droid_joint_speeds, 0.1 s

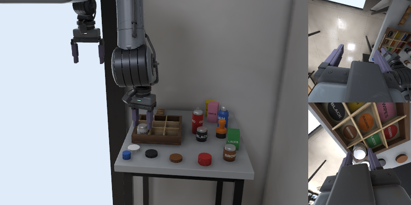R joints -34 5 1 112 -22 -77 42, 221 -248 63, 1 0 -100, -31 -95 0, 49. L joints 111 -8 -130 114 -43 4 -154, 320 -21 288, 0 0 -100, 0 -100 0, 94. Torso joints 653. Base. Camera -831 -408 555, 93 10 -35, 11 -99 0

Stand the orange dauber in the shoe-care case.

[-0.06, -0.20, -0.07, 0.05, 0.95, -0.04, -0.98, 0.48, -0.01, 0.00, -0.01, 0.00, 0.00, -0.01, 0.00, 0.00, 0.003, 0.000, 0.000, 0.00]
